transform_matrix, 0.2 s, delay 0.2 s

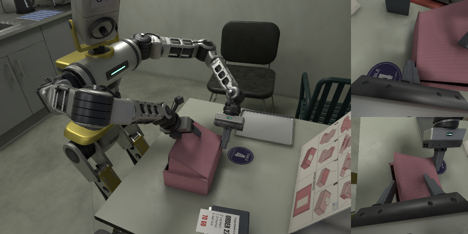R 364 54 870, 16 61 -78, 94 13 30, 72. L 483 115 812, 10 -74 -67, -99 -13 -1, 0. Base. Camera 762 -648 1521, -44 69 -58, 86 51 -6
right matrix: -0.285 0.944 0.164 0.364 0.785 0.132 0.605 0.054 0.550 0.301 -0.779 0.870; gripper: 0.072
left matrix: 0.083 -0.992 0.100 0.483 -0.663 -0.130 -0.737 0.115 0.744 -0.005 -0.668 0.812; gripper: 0.000
base: 0.000 0.000 0.000

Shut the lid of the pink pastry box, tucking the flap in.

right matrix: -0.234 0.967 0.099 0.357 0.795 0.131 0.592 0.053 0.560 0.217 -0.800 0.851; gripper: 0.078
left matrix: 0.084 -0.992 0.096 0.482 -0.663 -0.127 -0.738 0.115 0.744 -0.002 -0.668 0.812
